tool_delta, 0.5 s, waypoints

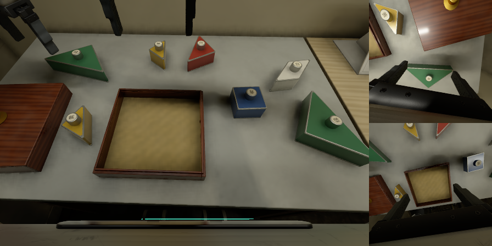R -53 159 291, 0 100 0, 100 0 0, 110. L -359 243 381, 0 100 -1, -90 0 44, 110. Base. Head 0 58. Camera 1257, 0 85 53, 100 0 0

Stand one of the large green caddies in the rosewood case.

R493537511500498489442 L466505518500499511458 B500500500
